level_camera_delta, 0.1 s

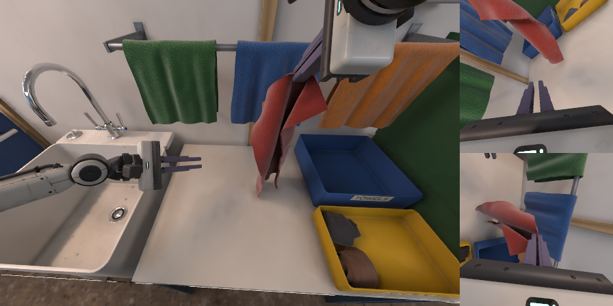R 143 105 331, 4 67 75, 4 -75 66, 3. L -109 381 334, 76 45 46, 8 64 -76, 13. Base. Head 0 45. Camera 1358, 0 71 71, 100 0 0

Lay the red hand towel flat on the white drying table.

R500500500500500500501 L507489493485496487500 B500500500 E501500
